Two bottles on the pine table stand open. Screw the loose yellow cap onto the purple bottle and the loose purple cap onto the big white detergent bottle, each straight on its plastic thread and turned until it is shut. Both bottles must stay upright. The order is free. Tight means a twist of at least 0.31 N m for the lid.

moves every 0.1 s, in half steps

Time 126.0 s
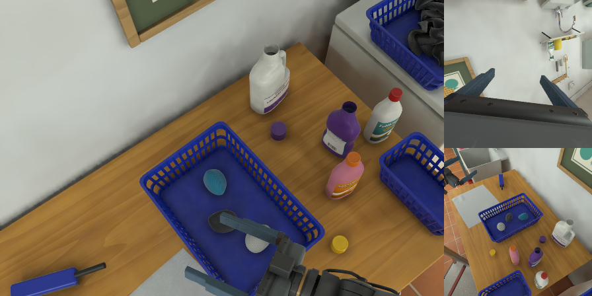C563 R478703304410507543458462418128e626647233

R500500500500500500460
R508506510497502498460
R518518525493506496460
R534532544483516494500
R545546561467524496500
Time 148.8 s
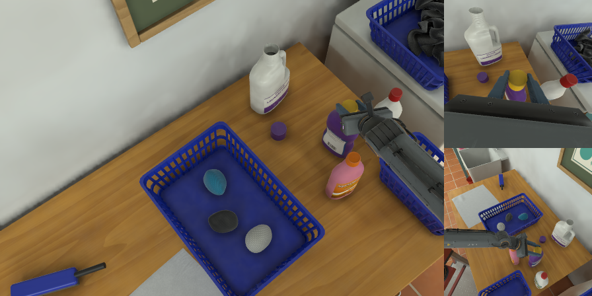C563 R575786427489566574599499515048e613702280

R506526501497538501500
R506524501497534501500
R503524502496520502500
hold
R502524501497502501500
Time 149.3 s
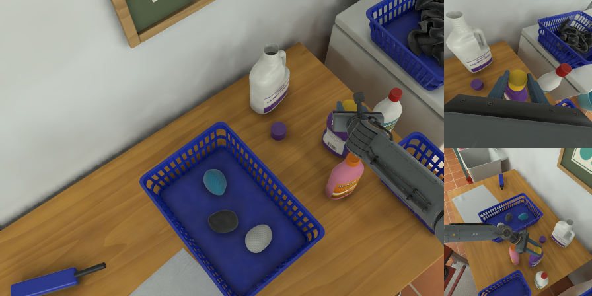C563 R576786427507566575600499491048e609703282

hold
hold
R502526501
R502532501
R502536501
R502538501
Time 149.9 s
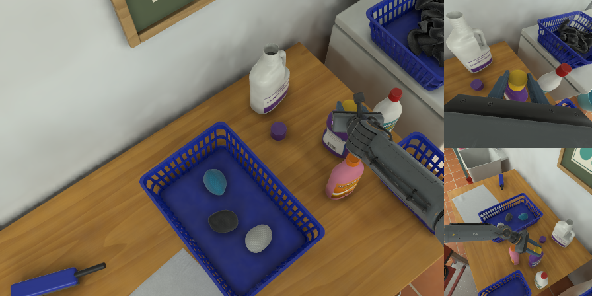C563 R576786427507565575600499491048e609703282

R502538501493504500500
R502540501493512500500
R502540501493520500500
R503540502493522500500
R503540499493522500500
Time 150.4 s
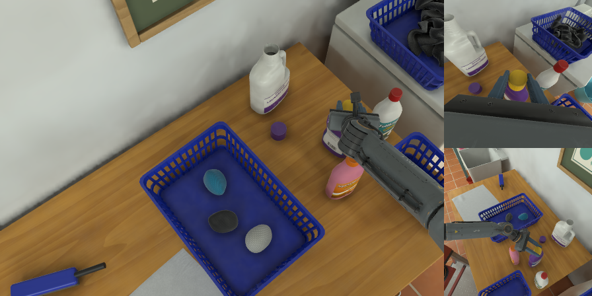C563 R576786427516565574598499480048e607704284

R504542500493526500500
R504540500493528500500
R503540499493528503500
R502540501493526503500
R502540501493524503500
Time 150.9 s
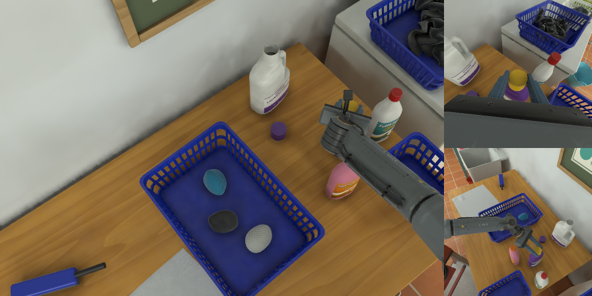C563 R577786426530566569592500460048e602707289

R503540502494520501500
R503538502494518501500
R503538502494516501500
R503540502494516501500
R503538502494516501500
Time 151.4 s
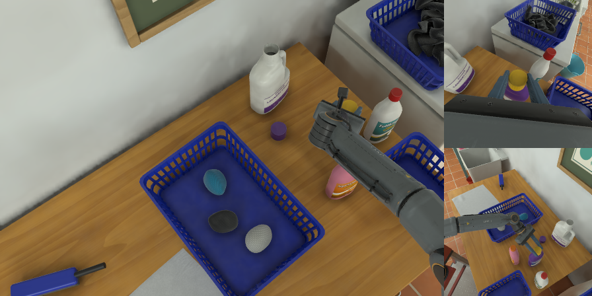C563 R577786426540566564585500447048e598710293

R504538500493516503500
R504538500493514503500
R506540499494512501500
R506540499494512501500
R506540499493514503500
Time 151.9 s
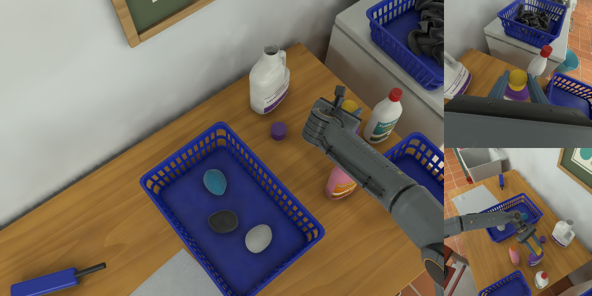C563 R577786426547566559579500438048e596712296

R504538500493512503500
R504538500493510503500
hold
R504540500494506501500
R504540500494508501500
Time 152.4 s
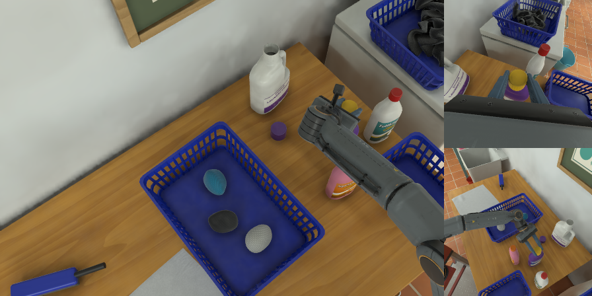C563 R578786426550566557575500434048e594713298

R504538500
R504538500494508501500
R504538500493510503500
R504538500493512503500
R504540500494512501500
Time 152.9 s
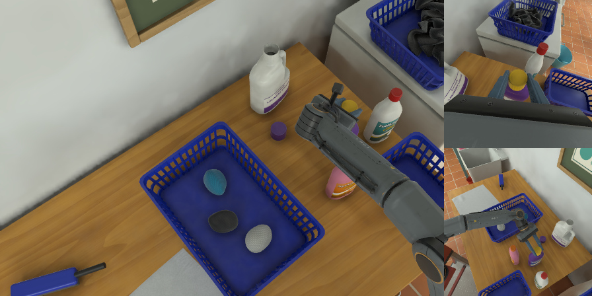C563 R578787426552566554572500431048e593715300

R504540500494512501500
hold
hold
R504516500
R504496500493504503526
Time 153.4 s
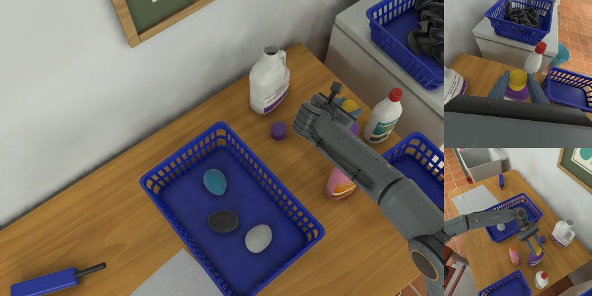C563 R578787426554566552569500427048e592716301

R504492500
hold
R499492497
hold
hold
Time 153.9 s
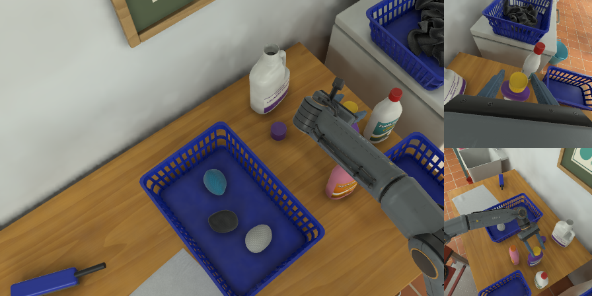C563 R578785426554568549568499426074e592716301

R498500499
R489484491498496496500
R474470481494490491500
R444470468492480490500
R420488462495470492509
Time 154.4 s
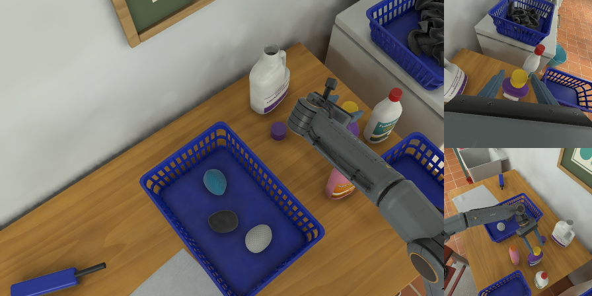C563 R574781423555567550571494430074e591715299

R398520475506456499500
R388556499516442505500
R389578523521432511500
R396586539521428515500
R411590546515430514500
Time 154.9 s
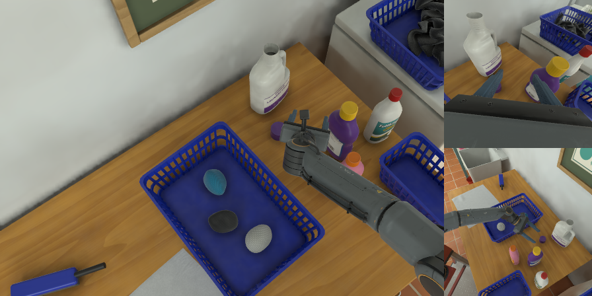C563 R545794423517560578597503477083e592711290

R423588544510436511500
R438586539507446504500
R449584537505458496500
R462574531504472490500
R478558524504484490500
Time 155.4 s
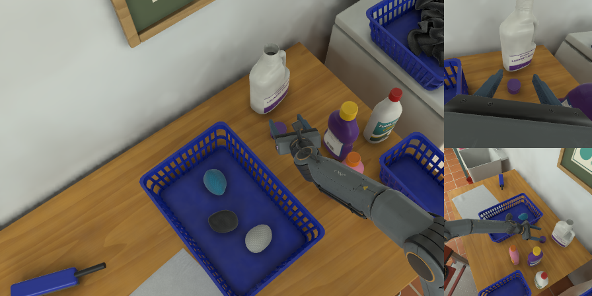C563 R530814432483556581598504518083e589717301

R489538517504490493500
R494528513
R497518508501498498500
R498512503
R499506502
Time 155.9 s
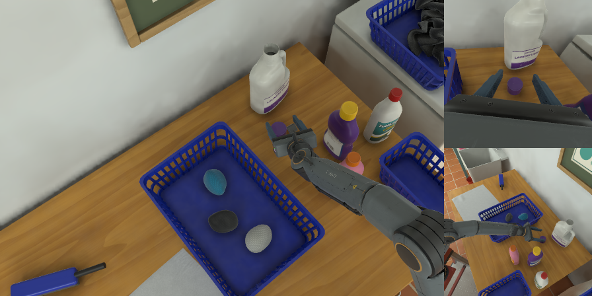C563 R527823436480555581597499524083e587721306

hold
hold
R502502501
R499518506
R495538511502500501500
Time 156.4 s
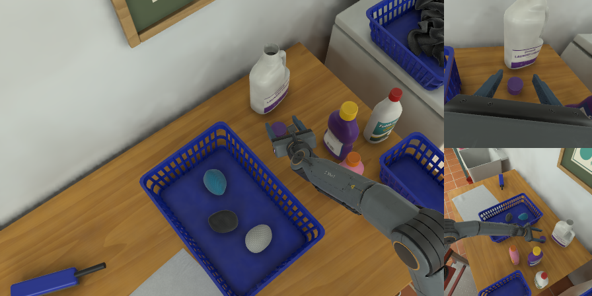C563 R527826437480555581597499524083e586722307

R494556517502498504500
R495562520
R496562518502498501500
R495554516
R496544514
